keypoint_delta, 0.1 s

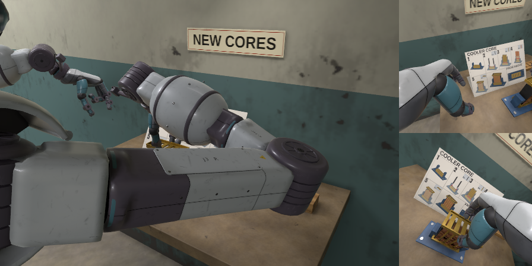R -110 403 904, 0 100 0, 57 0 82, 51, tips 22 21 153, 29 93 155, 6 93 154. L -376 348 1108, 35 91 -24, -58 1 -82, 37, tips 21 -18 153, 22 -98 155, 9 -54 92. Base. Camera 612, 0 38 93, 100 1 0

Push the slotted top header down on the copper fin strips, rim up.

R504502497503500516486500492t501514498i500491499m500495499 L500500500498500496503500503t500500500i500500500m500500500 B500500500
